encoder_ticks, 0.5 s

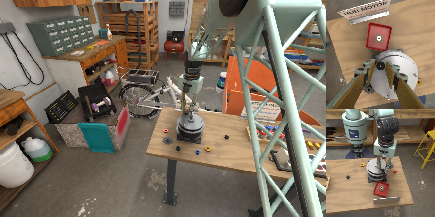R joints -25 43 88 0 49 38, 812 367 146, 0 0 -100, -22 -98 0, 35. Torso joints 148. Base. Camera 61 241 732, 74 29 -60, 36 -93 0
1762,2541,3045,2049,2605,2476,35,148,0,0,2048

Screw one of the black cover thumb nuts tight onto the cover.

1762,2541,3044,2047,2606,1951,35,148,0,0,2048
